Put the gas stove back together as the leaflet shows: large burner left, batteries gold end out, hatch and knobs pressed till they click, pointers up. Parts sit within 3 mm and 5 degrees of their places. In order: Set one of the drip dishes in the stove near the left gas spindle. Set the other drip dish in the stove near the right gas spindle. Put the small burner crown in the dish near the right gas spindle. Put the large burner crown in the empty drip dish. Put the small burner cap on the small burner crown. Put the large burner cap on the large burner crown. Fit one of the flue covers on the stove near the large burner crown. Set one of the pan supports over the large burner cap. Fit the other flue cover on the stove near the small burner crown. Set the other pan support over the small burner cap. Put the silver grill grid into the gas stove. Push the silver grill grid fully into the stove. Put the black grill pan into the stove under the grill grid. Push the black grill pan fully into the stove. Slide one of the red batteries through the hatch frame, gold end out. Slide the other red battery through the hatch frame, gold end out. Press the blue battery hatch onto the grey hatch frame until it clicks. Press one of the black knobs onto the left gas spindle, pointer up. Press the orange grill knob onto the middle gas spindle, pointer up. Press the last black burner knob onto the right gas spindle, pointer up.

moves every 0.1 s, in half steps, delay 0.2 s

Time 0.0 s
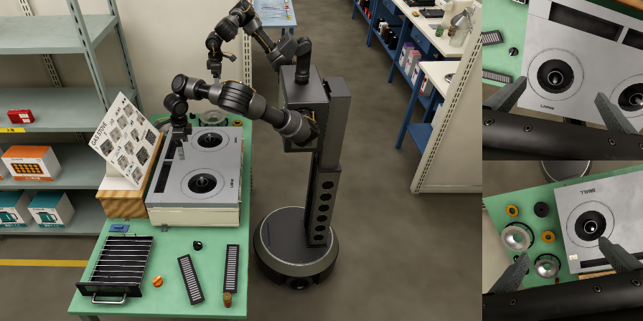C540 R465706636500600500501500400110e497639690 L433725533500600500499500600110e491650507

hold
R500496500 L500494500
R500484500e500484500 L500484500e500484500
R500468500e500466500 L500468500e500466498
R502452500e500454500 L502452500e500454500
R502442500e504450496 L502444500e502450504
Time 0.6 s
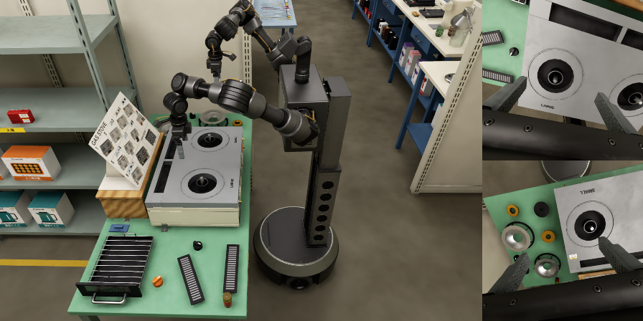C540 R465704636500600500501500400110e497638690 L433723533500600500499500600110e491648507

R502448500e504452498 L502448500e502452502
R500454500e502454500 L500452500e500454502
R500456500e500456500 L500456500e500456500
R500456500e500456500 L500458500e500456500
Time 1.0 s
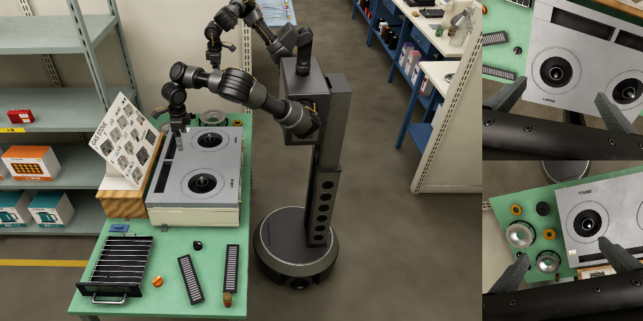C540 R465694636500600500501500400110e497628690 L434713533500600500499500600110e492639508

R500458500e500458500 L500458500e500458498
R500458500e498458502 L500458500e498458500
R500466500e494462504 L500466500e496462496
R500482500e494476506 L500482500e496474496
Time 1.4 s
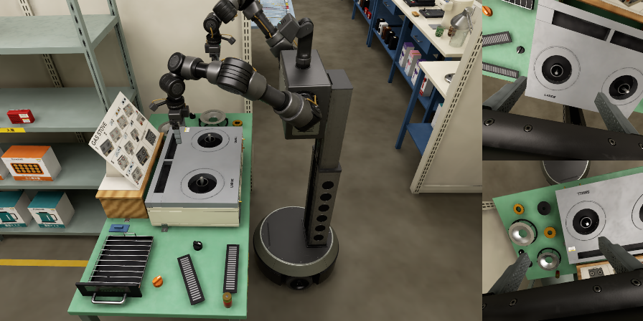C540 R465684636500600500501500400110e497619690 L433703533500600500499500600110e492630508

hold
hold
R500498500
hold
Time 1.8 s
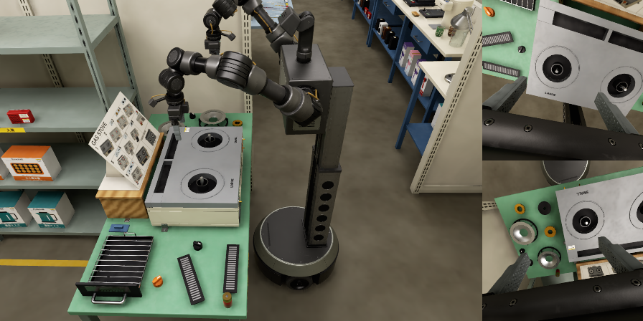C540 R465681636500600500501500400110e496614690 L434700533500600500499500600110e491624507

hold
R470530513496482512460e497510524 L501522466506500510500
R435564524491466522460 L500548430511500520500
R423586533489458528460 L501564408513500522500
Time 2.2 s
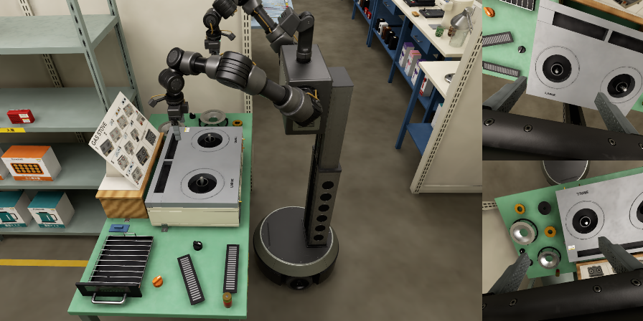C540 R465681636500600500501500400110e496614690 L433700533500600500499500600110e491624507

R429588534491456530460 L499564406511500522500e542568379
R439590540495458530460 L499562408507500518500e539568397
R446592546497460530473 L503560412503500516500e539572409
R452594548499460532500 L503558412500500512500e532568427
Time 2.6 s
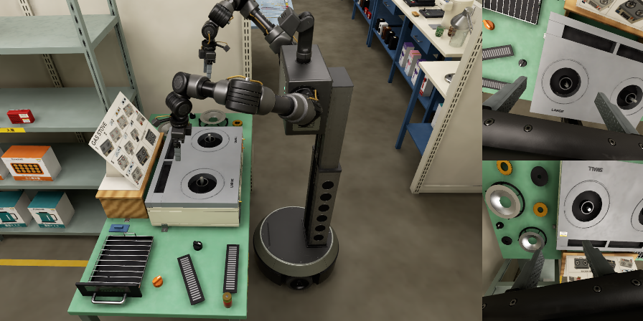C540 R450698643482598491531497405055e492623703 L433713514484598508500491600110e499634484

R454596550503460532500 L503562408496498510500
R456596547507464532500 L499560408494498506500
R456598545509466532500 L495562404492498504500e515552466
R459598543513468530500 L487562406488498502500e503548478
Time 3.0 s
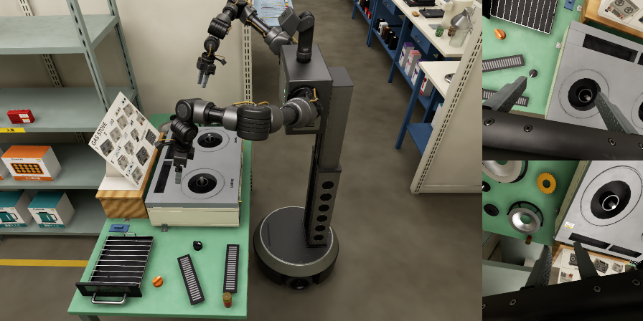C540 R440717652465592484556507417036e489637716 L434725496476597508500492600110e506648468

R460598545515470531500 L483558413488498500500e494542488
R460598545519472531500 L488536446492500500500e492526496
R462602545521476529500 L497514480496500500500
R463602543525478529500e491582518
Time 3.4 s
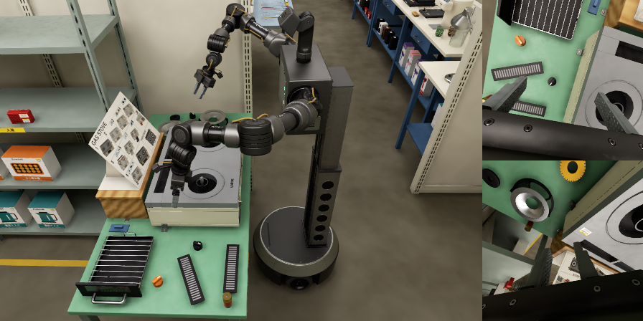C540 R432737661450585483569527433036e487654725 L431738477476597501499499600110e507658463

R463602541527478529500e490584512
R461600539531480527500
R461604537533484527500
R461604531533486525500e498608502 L498500500
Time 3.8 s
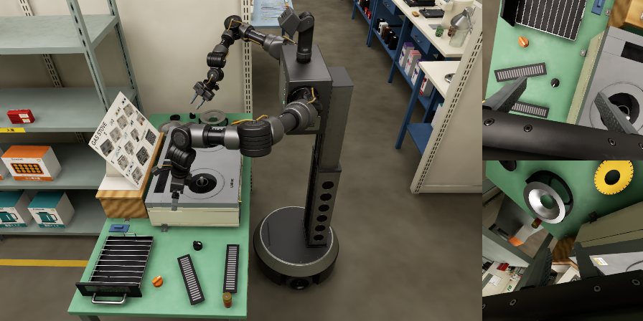C540 R425756668438578487571548449036e485671730 L431738476476597500499500600110e507659463

R461604531535486523500e504616498
R459602529537488523500e500610486
R459598525537490521500e495602470
R465586517533492517500e491588462
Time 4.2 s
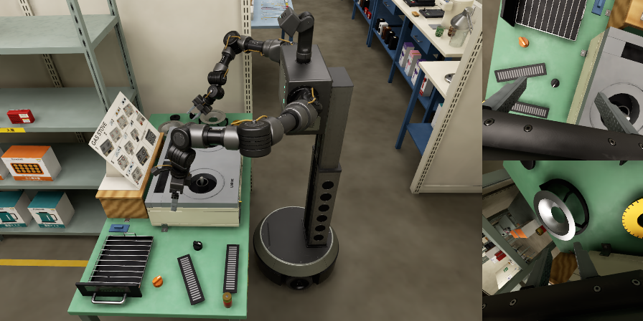C540 R416779675425567499564572474036e484691730 L431738476476597500499500600110e506659463

R472568511528494515500e493570464
R484538503e495540476
Re498516490
hold
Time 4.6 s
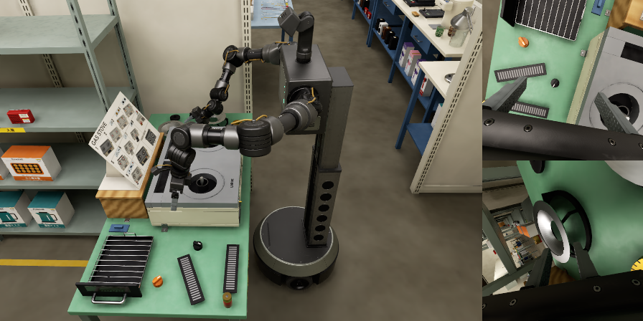C540 R409794679419558508557582492036e483709723 L431738476476597500499500600110e506659463

R500498500
R498498500502500500500
R498500500
R500500500500500500500
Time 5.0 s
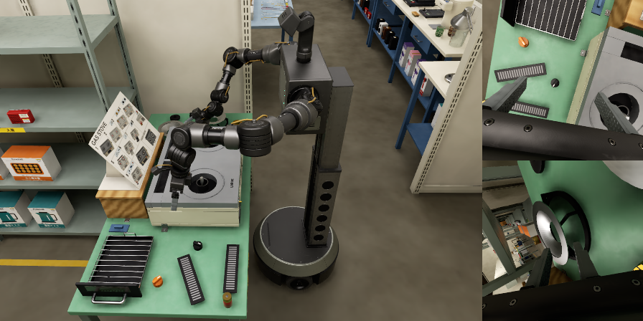C540 R409796679418556508556583494036e483711722 L431738476476597500499500600110e506659463

R492506500
R476514501
R464522503
R462526503
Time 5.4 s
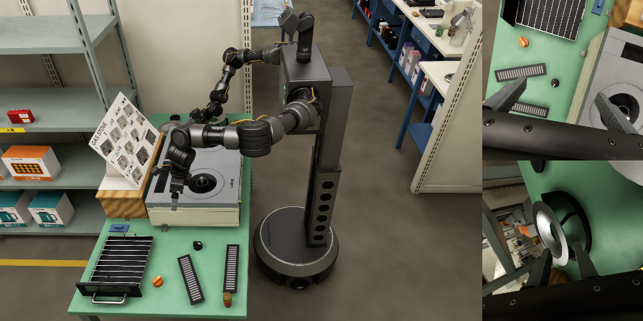C540 R408796679418556509556583494036e483711722 L431738476476597500499500600110e506659463

R464526503
R464524503
R470522505
R476518503
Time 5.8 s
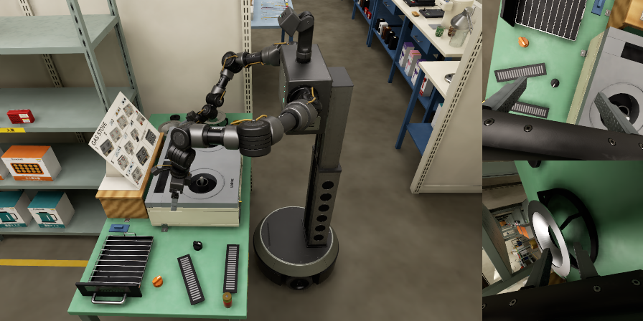C540 R399802680418556509556583494036e481715717 L431738476476597500499500600110e506659463

R484510501
R492504500
hold
hold
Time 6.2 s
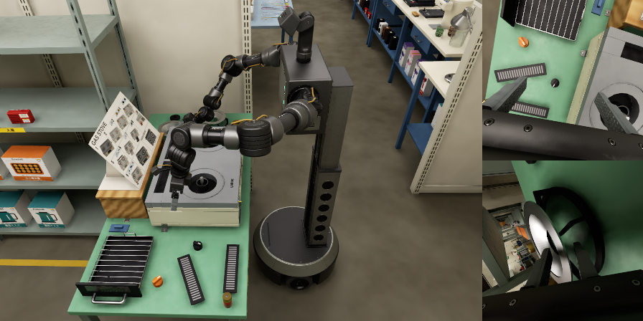C540 R395805680418556509556583494036e480718713 L431738476476597500499500600110e506659463

R500492500502500508483
R498486502501500516500
R498484500501500518500e506514500
R498484502501500518500e506516500
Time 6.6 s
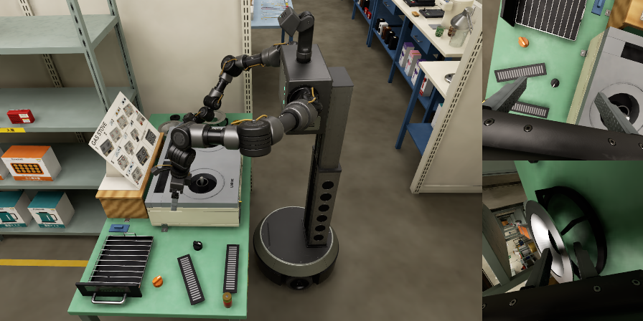C540 R395805680417555509555584494036e480719712 L431738476476597500499500600110e506659463

R498488502502500512500e504512500
hold
hold
R500500500500500500481
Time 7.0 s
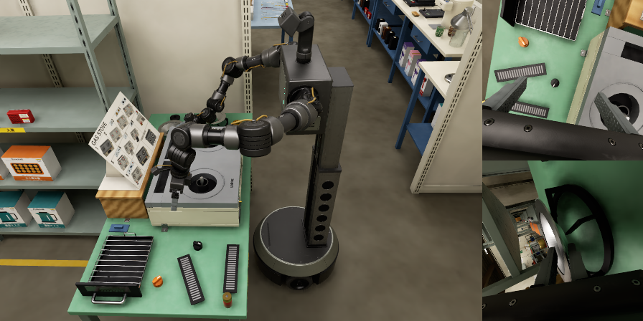C540 R394802680411545510545589495019e481721713 L431738476476597500499500600110e506659463

hold
hold
hold
R500496500
R502476500
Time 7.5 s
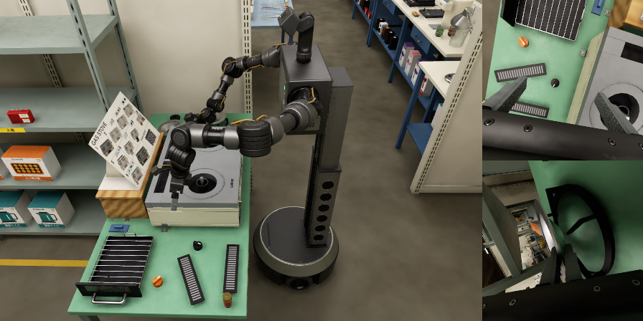C540 R394802680411545510545589496008e481721713 L431738476476597500499500600110e506659463

R502450500500498500500
R508422500500492498500
R516404499502484494500e510420560
R525396483504476490500e512406560
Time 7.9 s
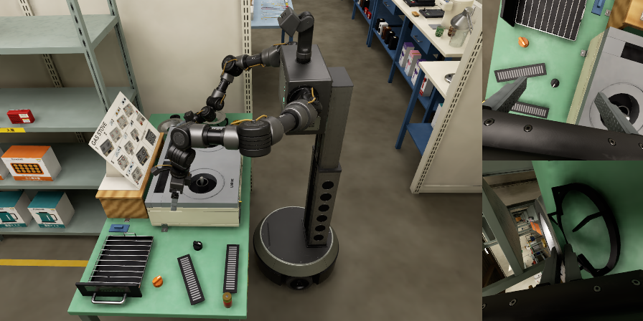C540 R394799680411545509545589496008e481718715 L431738476476597500499500600110e506659463

R531394463504472488500e514408553
R536402443504470488500e513420538
R538408429502470490500e507432522
R541418417502468490500e498434506
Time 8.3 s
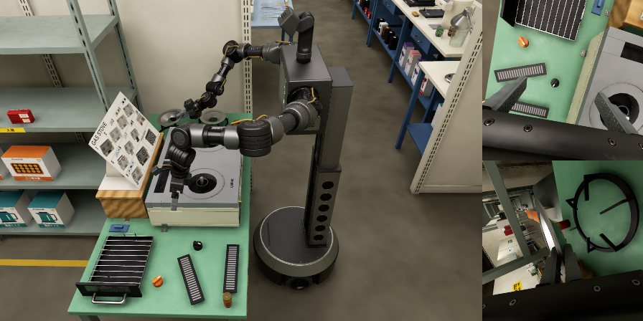C540 R398780678413549499549587503008e483701727 L431738476476597500499500600110e506659463

R541424411502468492500
R543434403502468492500
R543440399502468492500
R544446395502468492500e471452463
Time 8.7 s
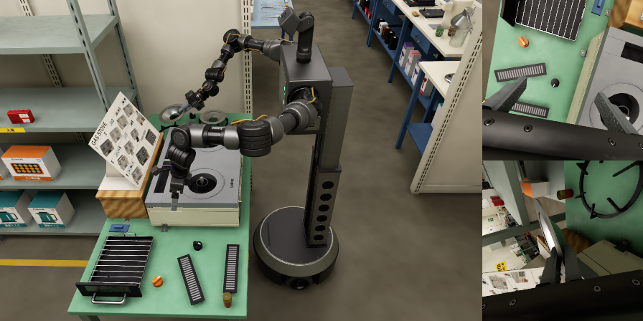C540 R407760661420556480553583518008e483688729 L431738476476597500499500600110e506659463

R542448391502468494500e473450457
R542456391502468496500e472460453
R544460387500466496500e472462449
R544466387498466496500
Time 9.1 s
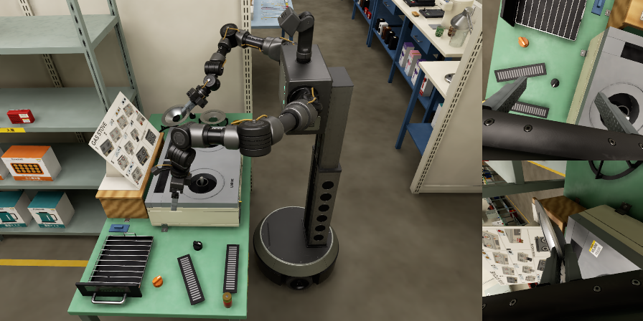C540 R416749640429560464552580531008e479678723 L431738476476597500499500600110e506659463

R544470385498466496500
R542474383498466498500
R542480383498466498500e472490435
R542488383498466500500e472496429
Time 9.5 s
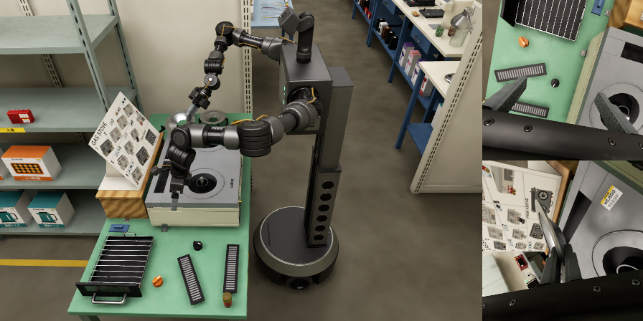C540 R425741617441562449546578542008e473672711 L431738476476597500499500600110e506659463

R540490381496466500500e474504429
R540498381494466500500e476512429
R538504383494466500500
R538512383494466502500
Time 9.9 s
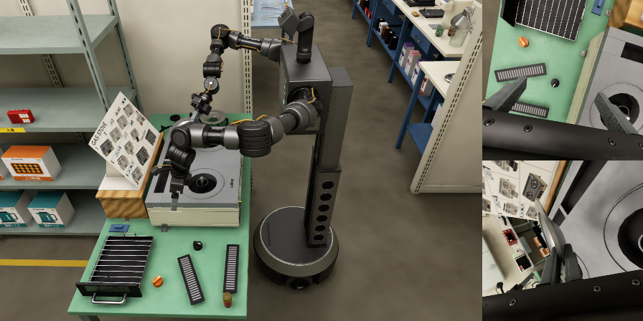C540 R433739593455562435535579551008e467671697 L431738476476597500499500600110e506659463

R536518385492466502500
R534526387492466504500e487548418
R532532389490466504500e493548416 Le500500500
R529538397490468504500e497552418 Le500500500
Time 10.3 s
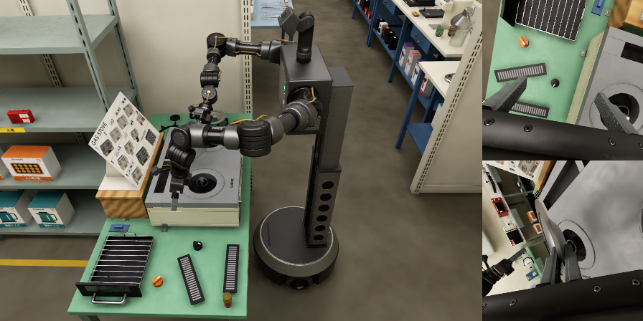C540 R440740572470559425523580555008e463677681 L431738476476597500499500600110e506659463

R525544407490470504500e503554424
R519542425492476504500
R512534446492482502500
R507520472
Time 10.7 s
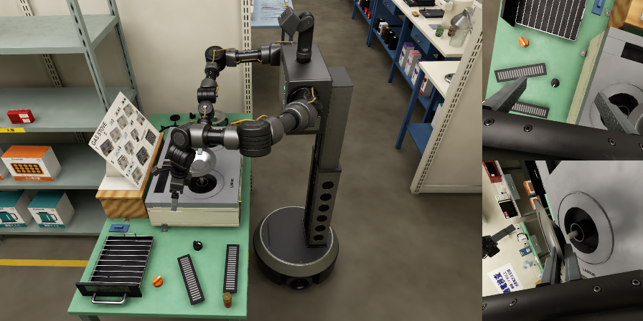C540 R447748547490553416507585553008e462687664 L431738476476597500499500600110e506659463

hold
R500500502500500502500
hold
hold
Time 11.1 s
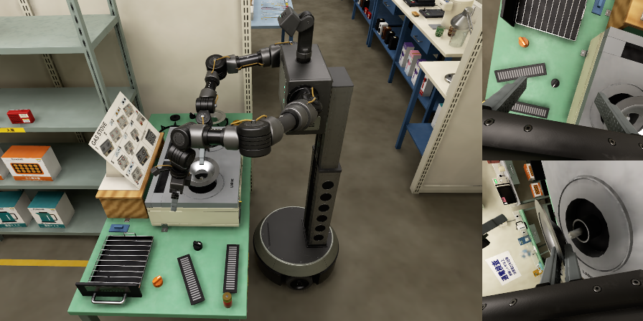C540 R448753539497550414502586550008e463693657 L431738476476597500499500600110e506659463

R498518498
R498538496500500498500
R500550498
R498548500
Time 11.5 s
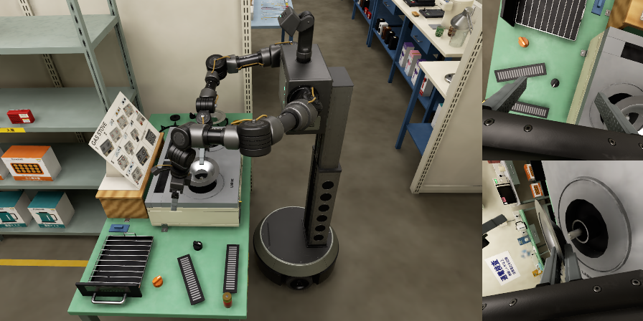C540 R448753540497550414501586550008e463694656 L431738476476597500499500600110e506659463

R500530502
R502512502
hold
R502500500
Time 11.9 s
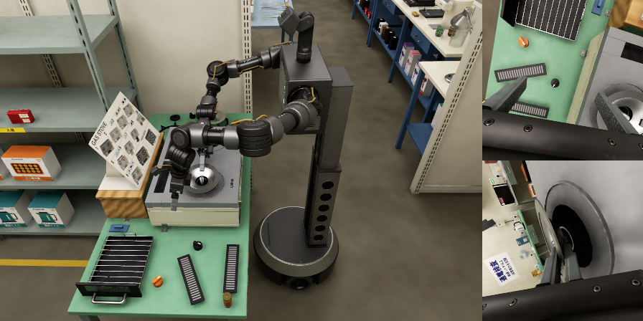C540 R448763539497551414502586550008e464701655 L431738476476597500499500600110e506659463

hold
R500502500
R500506500
R500510500
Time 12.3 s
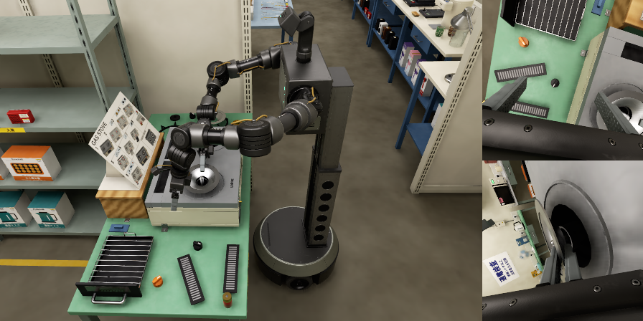C540 R448763539497551414502586551008e464701655 L431738476476597500499500600110e506659463

R500512500
R500512500
R500510500
R500510500
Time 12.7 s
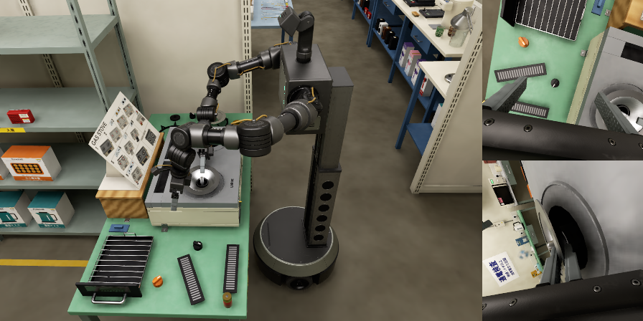C540 R448765539497551414502586551008e465702654 L431738476476597500499500600110e506659463

R500512500
R500500500
hold
hold
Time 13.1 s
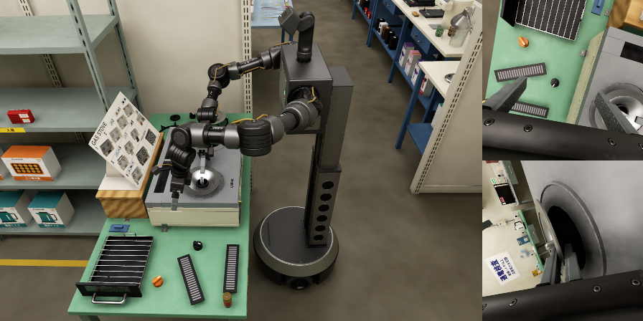C540 R448766539497549413502587549008e465704654 L431738477476597500499500600110e506659463

hold
hold
hold
R500484500
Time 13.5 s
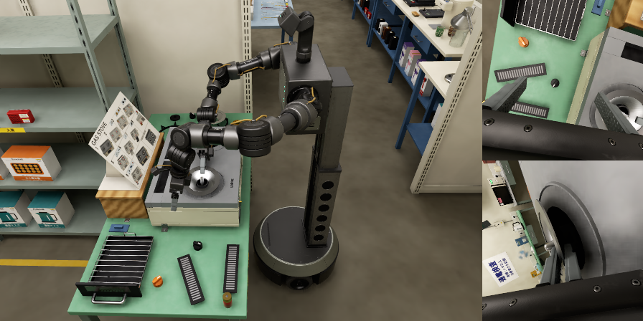C540 R448766539497551414502586551008e465703654 L431738476476597500499500600110e506659463

R500468500
R500456500
R502454502
R502452502
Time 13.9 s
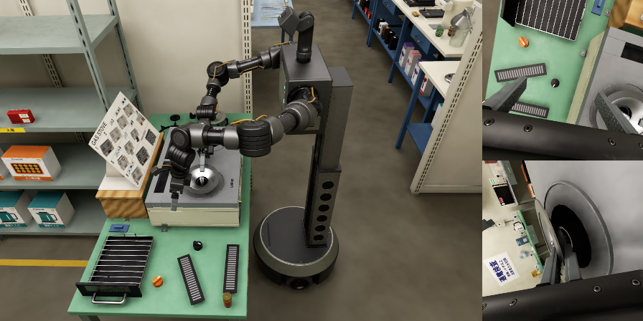C540 R448762539497551414502586551008e464701655 L431738476476597500499500600110e506659463

R500454502
R500470500
hold
hold
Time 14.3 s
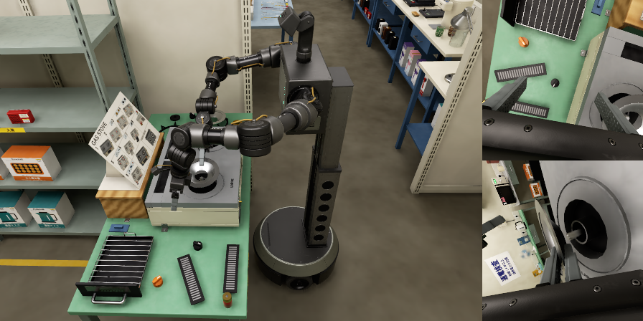C540 R448753539497551414502586551008e463695656 L431738476476597500499500600110e506659463

hold
hold
R500518500498500502500
R500538500
R500552500
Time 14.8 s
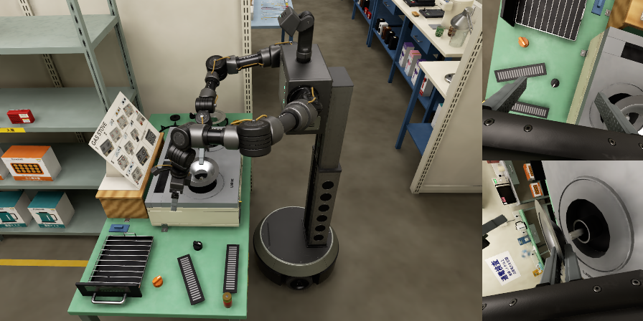C540 R448753539497551414502586551008e463694657 L431738476476597500499500600110e506659463

R498548500500502500500e506528490
R500534500
hold
hold
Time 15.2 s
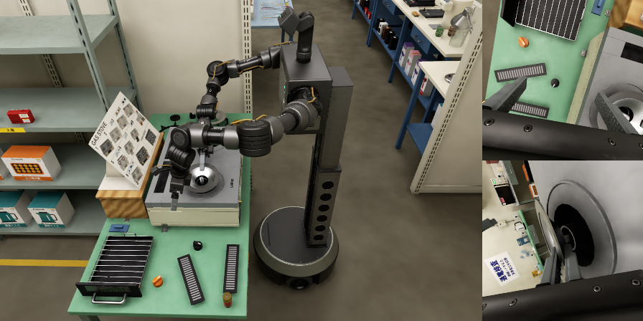C540 R448762539497550414502587550008e464701655 L431738476476597500499500600110e506659463

hold
hold
R500502500
R500506500
R500510500
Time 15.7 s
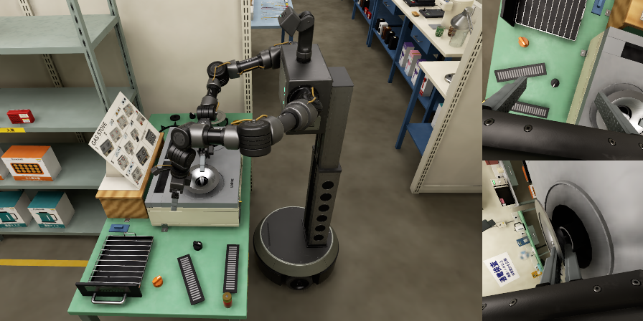C540 R448763539496550414502586550008e464701655 L431738476476597500499500600110e506659463

R500510502
R500510502
R500510502
R500512500
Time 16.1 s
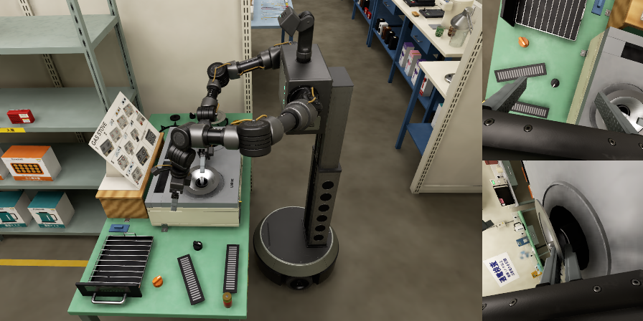C540 R448765539496550414502586550008e465703654 L431738476476597500499500600110e506659463

R500498500
R500498500
hold
hold
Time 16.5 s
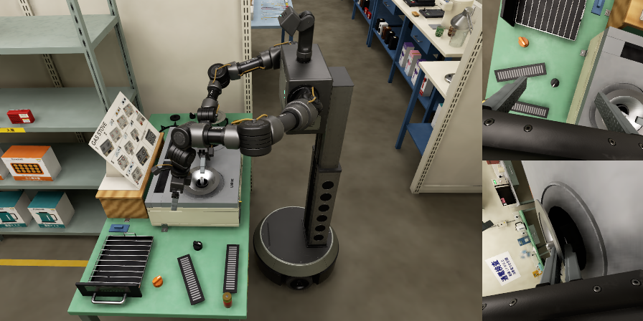C540 R448766539496549413502587549008e465704655 L431738476476597500499500600110e506659463

hold
hold
R500494502
R500490502
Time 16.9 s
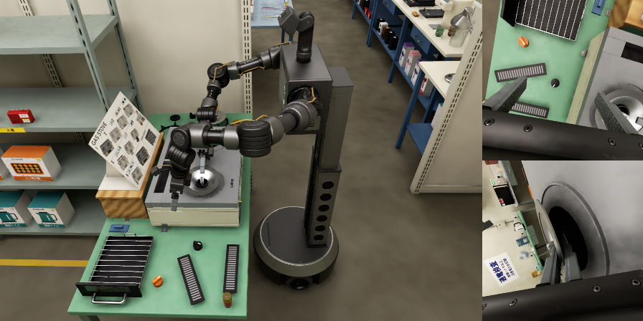C540 R448766539496550414502586550008e465703654 L431738476476597500499500600110e506659463

R500492502
hold
hold
R502498502
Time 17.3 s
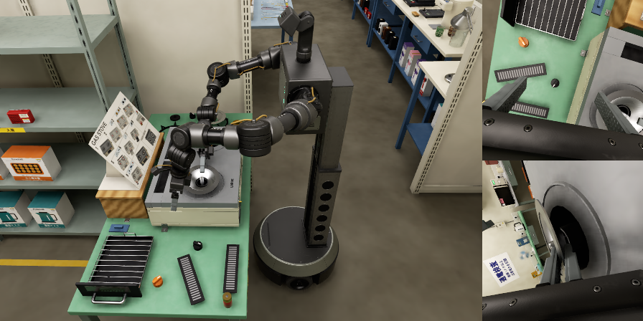C540 R448764539496550414502586550008e465702655 L431738476476597500499500600110e506659463

R502496504
hold
R500502502
R502508500
R502512500
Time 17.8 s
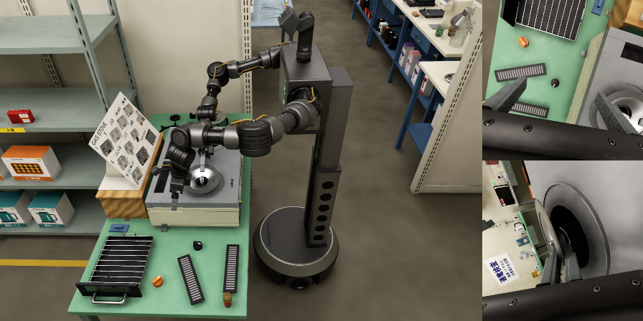C540 R448764540496550414502586550008e464702655 L431738476476597500499500600110e506659463

R500510500
R500510502
R500510502
R500510502
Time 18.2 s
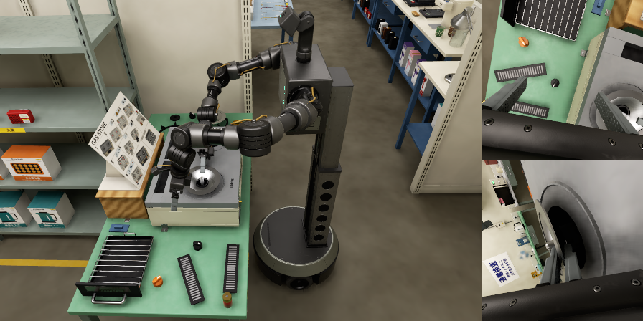C540 R448766539496550414502586550008e465704655 L431738476476597500499500600110e506659463

R500510500
R502510500
R502508500
hold
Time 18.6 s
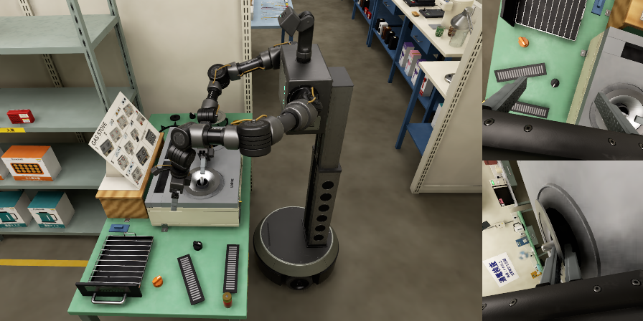C540 R448768540496550414502586550008e465705655 L431738476476597500499500600110e506659463

hold
hold
R500498504504500498516
R500494506
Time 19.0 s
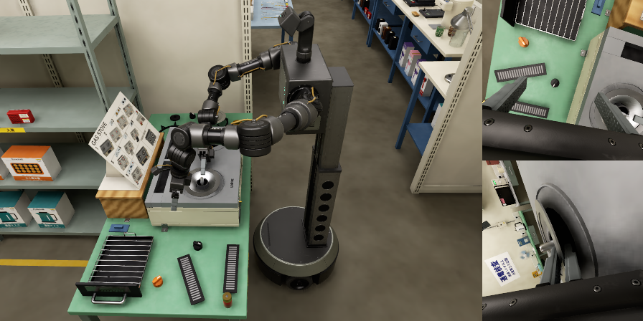C540 R448769540496549413502587549008e466707655 L431738476476597500499500600110e506659463

R500492506
R502488506
R502490510
R500492514
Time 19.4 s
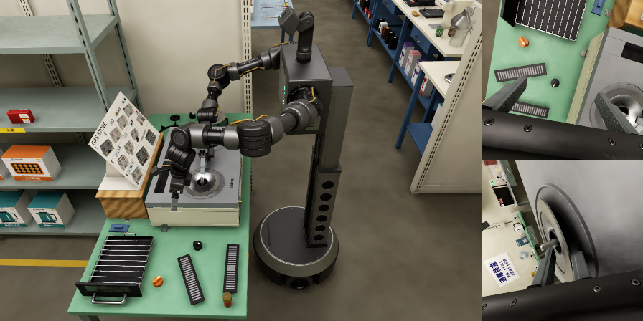C540 R448768540496550414503586550024e465705656 L431738476476597500499500600110e506659463

R499496518
R501496524
R501498528
R501498530
